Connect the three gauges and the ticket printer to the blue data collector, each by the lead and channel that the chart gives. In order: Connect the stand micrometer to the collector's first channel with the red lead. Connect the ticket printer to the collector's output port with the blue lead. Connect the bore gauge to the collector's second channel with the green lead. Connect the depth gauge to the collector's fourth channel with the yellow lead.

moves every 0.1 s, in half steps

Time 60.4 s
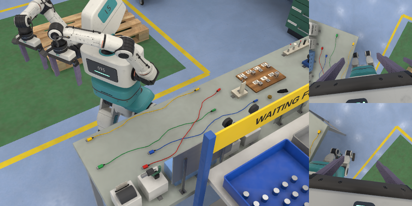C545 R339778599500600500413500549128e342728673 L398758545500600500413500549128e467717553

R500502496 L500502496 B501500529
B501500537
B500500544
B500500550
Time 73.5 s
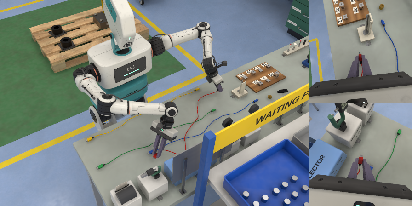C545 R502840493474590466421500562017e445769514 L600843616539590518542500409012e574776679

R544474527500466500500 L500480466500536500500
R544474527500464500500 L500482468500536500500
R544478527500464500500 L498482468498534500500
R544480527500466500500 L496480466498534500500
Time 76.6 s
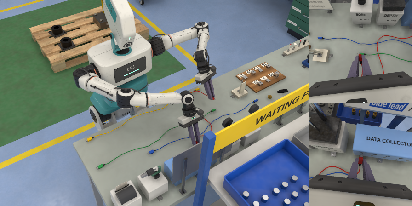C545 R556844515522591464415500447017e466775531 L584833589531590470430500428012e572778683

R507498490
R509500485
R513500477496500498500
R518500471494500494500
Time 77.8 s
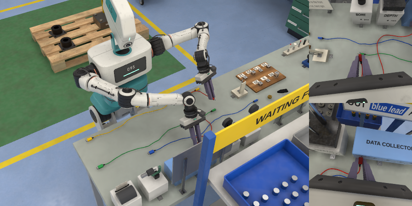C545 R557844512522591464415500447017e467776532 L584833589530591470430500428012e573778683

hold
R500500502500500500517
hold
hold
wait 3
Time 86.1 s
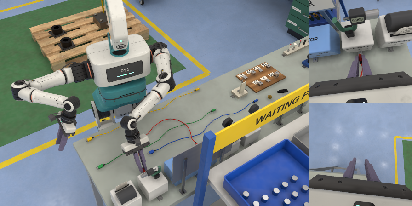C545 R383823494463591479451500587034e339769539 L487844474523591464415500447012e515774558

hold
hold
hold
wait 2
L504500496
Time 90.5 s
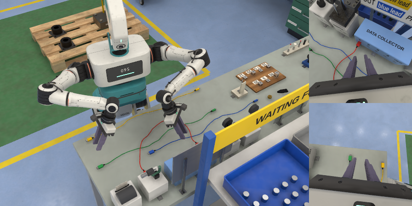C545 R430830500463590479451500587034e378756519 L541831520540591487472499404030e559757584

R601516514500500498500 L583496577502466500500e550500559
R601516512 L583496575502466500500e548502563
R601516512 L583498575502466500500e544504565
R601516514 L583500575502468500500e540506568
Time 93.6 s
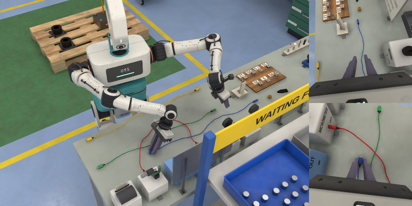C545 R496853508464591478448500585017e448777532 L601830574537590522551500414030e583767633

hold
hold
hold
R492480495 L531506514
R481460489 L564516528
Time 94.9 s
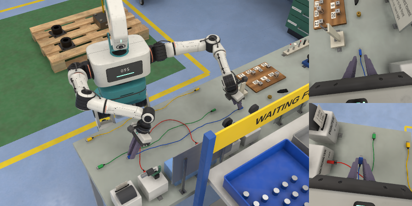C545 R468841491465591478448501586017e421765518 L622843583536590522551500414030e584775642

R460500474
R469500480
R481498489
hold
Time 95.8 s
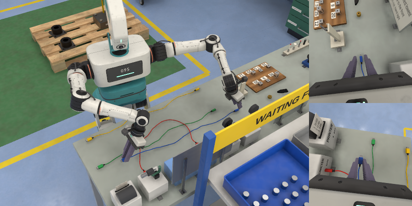C545 R463840488464590478448500586017e415765517 L622843583537590522551500414030e584775642

L494550494500506500500
R502500500 L496548496
L500532498
L500516500
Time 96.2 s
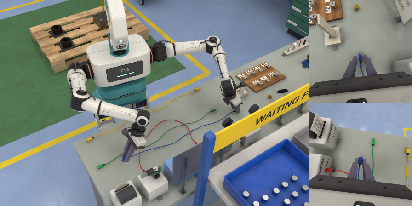C545 R463840488464590478448500586017e415765517 L621852582537590521549500413030e584776641

hold
hold
L500500500498500500470
hold
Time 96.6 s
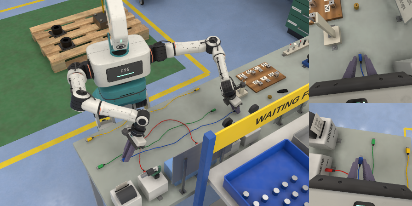C545 R463840488464591478448500586017e415765517 L621853583537591521549500413030e584777641

hold
hold
hold
hold
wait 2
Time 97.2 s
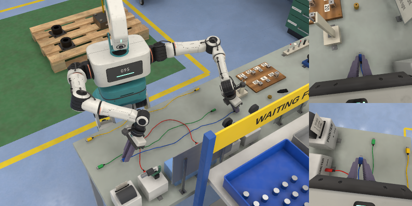C545 R463840488464590478448500586017e415765517 L621853583537591520549500413012e584777642

R508496501500492500500 L486476493500506500500
R518492505500482500500 L467452486500514500500
R526486506500472500500 L445448479500524500500
R532484506500466500500e504480508 L428458472502530502500
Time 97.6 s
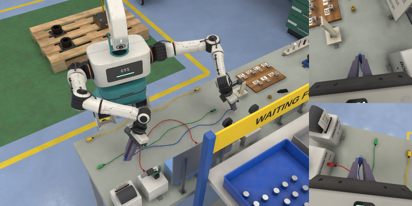C545 R466839488466590475440500580017e416764517 L616846580539591517542499409012e584776644

R534484506500462498500 L422464471502534502500
R535486508500462500500 L420464469500534500500
R537484508500464500500 L420468469500534500500
R537484510500464500500 L420474467500534502500
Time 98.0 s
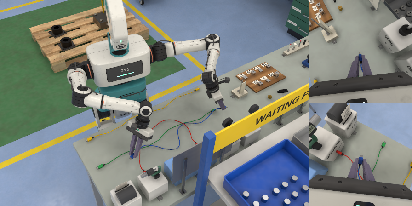C545 R474835490476590465418500557017e417760519 L596837573543590505514499401012e584774643

R537484510500464498500 L418480467502534502500e498474474
R535486508500464498500 L414484467500534502500
R535490508502462500500 L414490467500534500500
R537492510500462500500 L414496467500534500500
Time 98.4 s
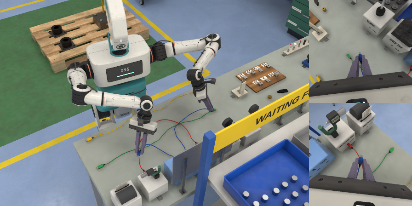C545 R482832492487591460405500532017e417758519 L577833566543590495487500401012e584769636

R539498510500464500500 L412500465500534502500
R537502510500464500500 L416500467500532502500e491476450
R537506510500464500500 L434500474500524502500e492478460
R537508512500464498500 L457500483500516502500e494486474
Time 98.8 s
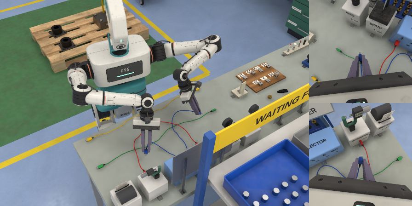C545 R491832494498591458400500504017e418759519 L560833559540590485465500406012e582764625

R539510512500462498500 L480500493500508502500
R537512512500462500500 L494500498
R537512512500464500500
R539512512500464500500
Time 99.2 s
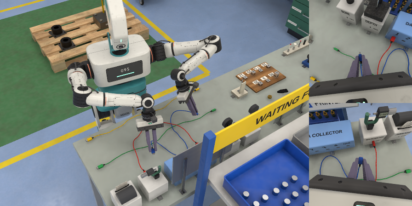C545 R499835497511591459403500475017e418761519 L557833558539591484461500408012e581763624

R537514512500464500500
R537516510500464498500
R542526493500470498500
R542536473500480500500
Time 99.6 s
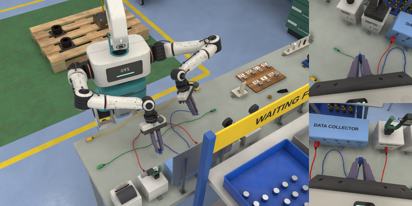C545 R508839497521590463413500451017e420765518 L557833558539591484461500408012e582764624

R538532466500490500500
R526516466
R513504479
hold
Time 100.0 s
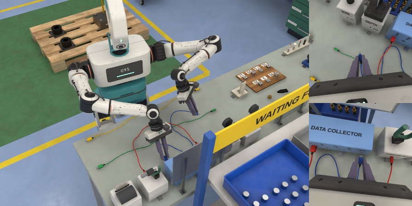C545 R514843491523591464415500447017e424770519 L557833558539591484462500408012e582764624

hold
hold
hold
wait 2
R504500496
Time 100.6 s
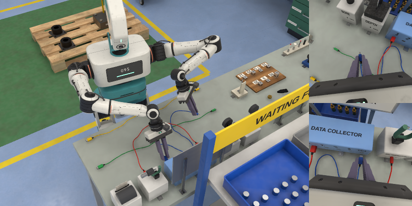C545 R514843491523590464415500447017e424770519 L557833558539591484462500408012e582764624

R505500492
R505500490
R505500490
R507500488
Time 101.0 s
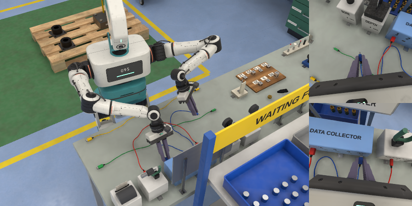C545 R515844488523591464415500447017e426771519 L557833558539591484462500408012e582764624

R509500487
R513498481498500498500
R516498475494500496500
R518498469492500495500
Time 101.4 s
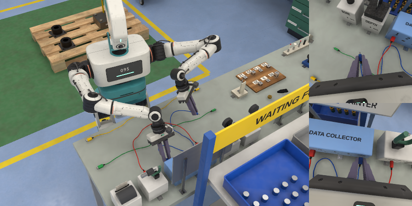C545 R516844487522591464415500447017e428772520 L557833559539591484461500408012e581764624

R520498467492500493500
R518498471
R516498473
R507498488496500496500
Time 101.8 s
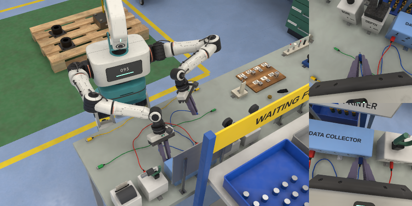C545 R517844487522591464415500447017e429772520 L557832559539591484461500408012e581764624

R498500502498500498500
R496500504500500498500
hold
hold
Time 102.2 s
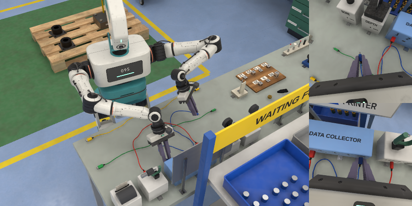C545 R517844487523590464415500447017e427772519 L557833558539591484462500408012e582764624

R498500504500500500517
hold
hold
hold
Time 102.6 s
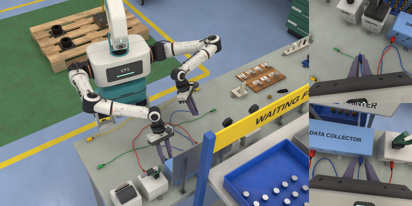C545 R516844487523590464415500447034e427772519 L557833558539591484462500408012e582764624

R498498500
hold
R496488504
R487468513
R465454516500508500500
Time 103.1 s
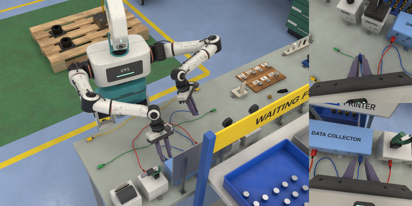C545 R515840488523590464415500447034e425769519 L557833558539591484462500408012e582764624

R436456510500518502500
R418464503502524502500
R408470500502528500500
R404474498500530500500
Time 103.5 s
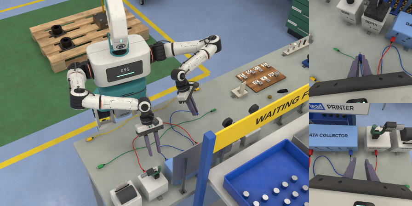C545 R498831490517590461408501462034e412762517 L557833558539591484462500408012e582764624

R402476496500530502500e436470498
R402478496502530502500e436472502
R402480498502530502500
R402484498502530502500
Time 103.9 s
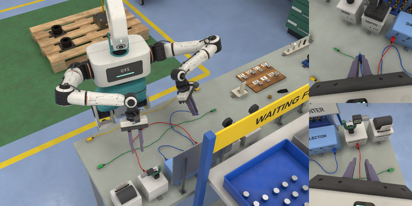C545 R477826490508590458401501483034e397756517 L557833558539591484462500408012e582764624

R402484498500530502500
R416486497500526502500
R440490498500520502500
R464496500502512502500
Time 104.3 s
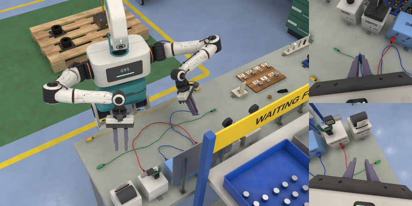C545 R459823489499590457400500502034e384754518 L557833558539591484462500408012e582764624

hold
R498500500
hold
R500500500
B500500497
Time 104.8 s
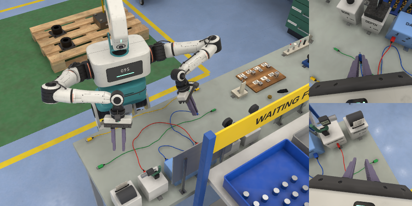C545 R457823489498591458400500504034e383754519 L557833558539591484462500408012e582764624

B500500488
B499500475
R498500498 L498500498 B499500462
L498500498500502500500 B499500451
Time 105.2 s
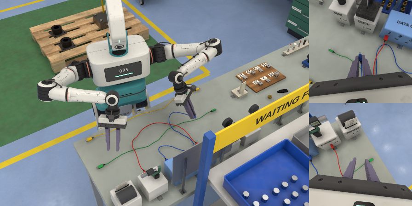C545 R450823489496591458400500510034e376754524 L553833553538591482457500410012e581764615

R498500500 B499500442
B498500435
R498500500 B498500429
L498500500 B498500427
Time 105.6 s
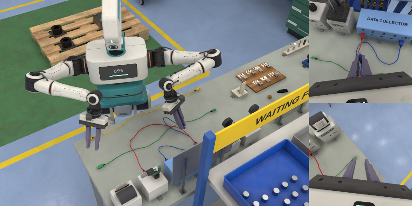C545 R424823492488591460404500528034e357754540 L538833534534591475440500420012e576764589

L498500498 B499500427
B499500429
B498500434
L502500502498500500500 B498500441
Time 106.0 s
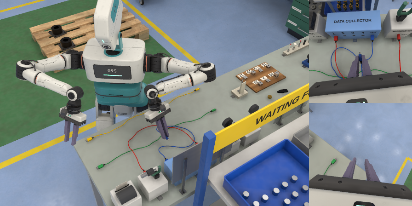C545 R394823501480591463413500549034e340754563 L515833517527591468424500435012e565764562

B499501450
B499501461
R502500500 B499500473
R502500500 B500499485
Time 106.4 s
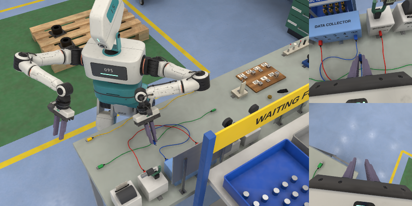C545 R377823511474591467421500561034e334754577 L498833508522591464415500448012e557764548

R502500498 L502498502
R502500498 L502500500
hold
hold
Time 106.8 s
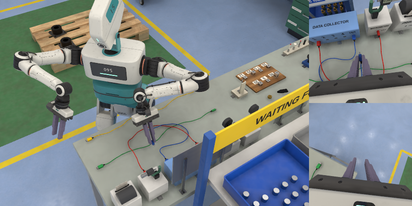C545 R376823511474591467422500562034e333754578 L497833508522591463414500448012e556764547

hold
hold
hold
L481498481
L457496459
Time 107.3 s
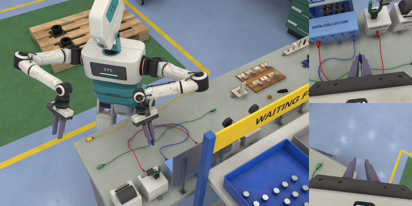C545 R376823511474591467422500562034e333754578 L497833507522591463414500448012e554763546

L440494444
L432494436
L430496432e421484455
L430498430498498500500
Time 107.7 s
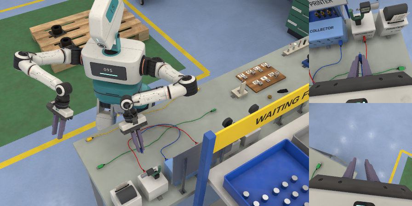C545 R376823511474591467422500562034e333754578 L481832493522591464415501448012e538760535

L430504430
L428510430
L430514432
L432518432498500502500e418516475
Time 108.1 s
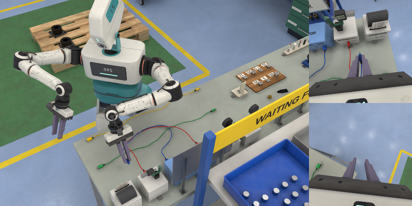C545 R376823511474591467422500562034e333754578 L467833479523591465415501447012e520761527

L432522430e415518479
L440528430e419524485
L468536434
L498540438
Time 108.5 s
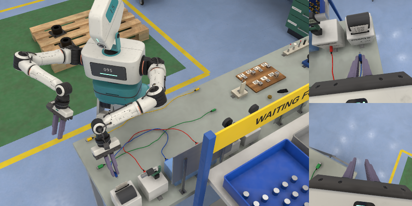C545 R376823511474591467422500562034e333754578 L453840463523591465415500447012e502767524

L517528449
L520514463
L513502479
L506500494
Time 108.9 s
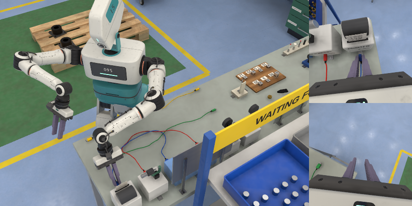C545 R376823511474591467422500562034e333754578 L456844455522591464415500447012e501771523

hold
hold
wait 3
L504500496
L505500492
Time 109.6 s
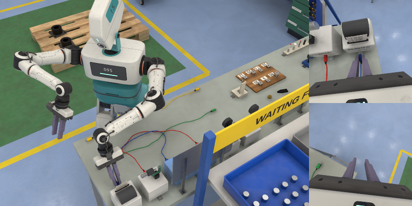C545 R376823511474591467422500562034e333754578 L457844454522591464415500447012e501771523

L505500490
L505500490
L507500488
L509500485
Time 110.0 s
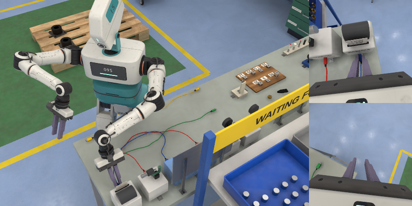C545 R376823511474591467422500562034e333754578 L458844452522591464415500447012e501772523

L513500481498498498500
L518500475494498496500
L522500469492500495500
L524498464490500495500
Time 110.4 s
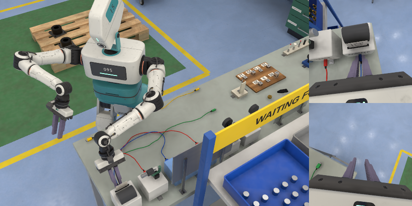C545 R376823511474591467422500562034e333754578 L459844450523591464415501447012e500773523

hold
L518498473
L509498487494498498500
L500500500498498502500
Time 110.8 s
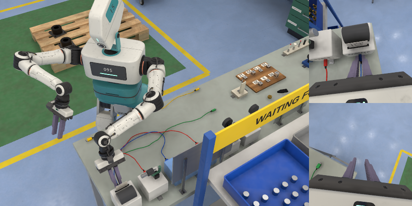C545 R376823511474591467422500562034e333754578 L459844450523590464415501447012e500773523

L498500504
L500500504500500500500
hold
hold
L498500504502500500518
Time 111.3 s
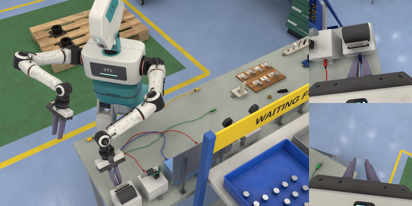C545 R376823511474591467422500562034e333754578 L459844450522590464415500447012e501772523

hold
L498500504
hold
L500496502
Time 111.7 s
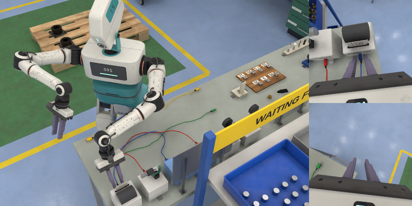C545 R376823511474591467422500562034e333754578 L458844451522591464415500447030e500773523

L497478510500498500500
L494458524500496500500e506468506
L501448546500488500500e517456509
L514448565500478500500
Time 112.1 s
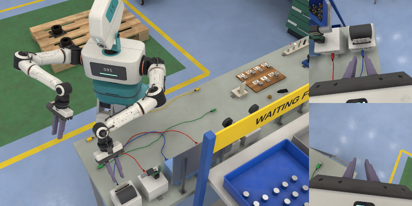C545 R376823511474591467422500562034e333754578 L458835458525591466419500441030e502766524

L523452577500472500500
L527458584500468500500
L528464588502468500500
L527470584502470500500e527470512
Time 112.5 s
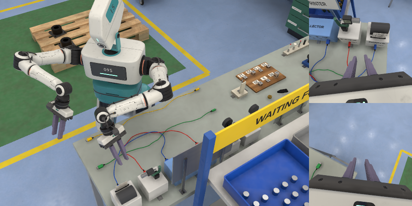C545 R376823511474591467422500562034e333754578 L464826477531591471434499425030e511759526

L524478569502474500500
L517484549502482500500
L508494526502490500500
L502498508
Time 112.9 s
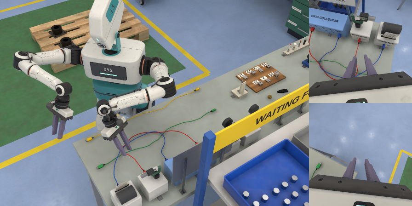C545 R376823511474591467422500562034e333754578 L467823486534591475443499418030e515756528

hold
hold
B499500504
B495500515
B490500530
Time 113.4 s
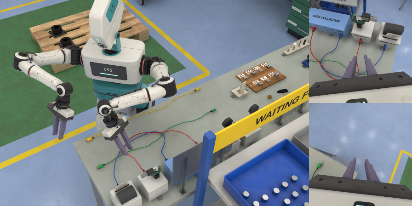C545 R378823510475591467420500561034e335754576 L470823487535591477445500416030e516756530

R504498500 L504500502 B485499545
B482499557
B480499565
B478499568
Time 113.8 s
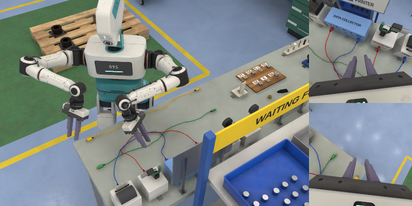C545 R400823508480591463411500546034e346754566 L495823500538591483460500409030e533756551

B478499567
L500498502 B480499563
R500500500 B483499555
B486499543
